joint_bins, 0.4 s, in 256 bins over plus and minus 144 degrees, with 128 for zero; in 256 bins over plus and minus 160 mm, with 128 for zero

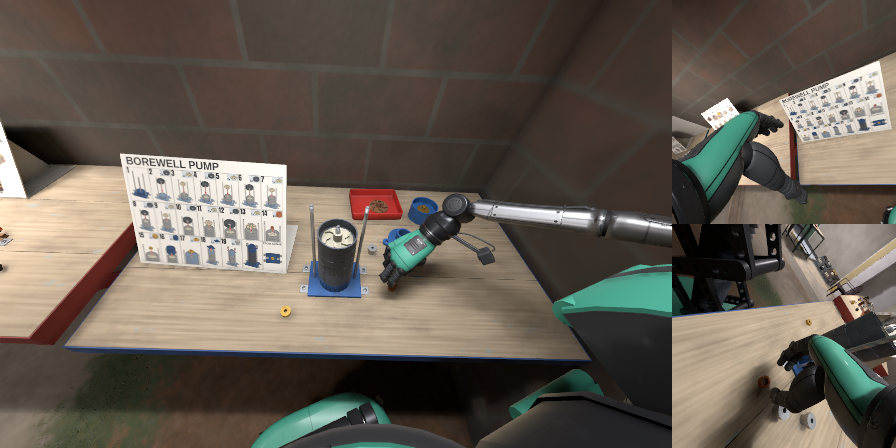R joints 74 85 -96 109 121 -55 -97, 351 -299 806, 10 2 -99, -16 99 1, 35, tips 15 22 124, 24 72 125, 6 72 125, -10 41 66, -21 39 60. L joints 92 62 -39 120 79 -109 47, 425 247 1210, 0 0 -100, -100 0 0, 96, tips 15 12 123, 21 -106 124, 4 -106 125, -13 -107 122, -28 -104 102. Torso joints 255. Base. Head -20 40. Camera 128 -29 1308, 64 -26 -72, -34 -94 4

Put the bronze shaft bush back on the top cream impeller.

124 124 127 124 129 132 124 94 128 128 128 128 128 128 128 128 128 128 128 128 128 128 128 128 128 128 128 128 128 128 255 128 128 128 128 128 128 128 128 128 128 128 128 128 128 128 128 128 128 128 128 128
